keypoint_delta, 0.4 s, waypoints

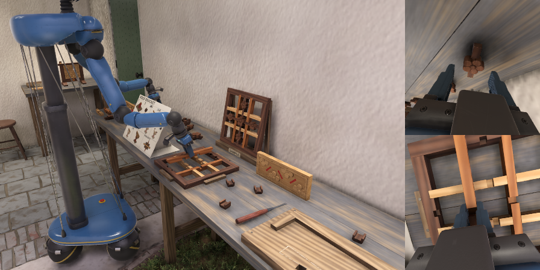R -74 651 1430, 31 93 21, 55 0 -83, 18. L -361 659 2331, 35 92 -15, 39 0 92, 66. Base. Camera 714, 0 36 93, 100 1 0

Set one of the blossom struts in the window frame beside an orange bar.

R500509500510500485491500515 L500500500500500500501500500 B500500500
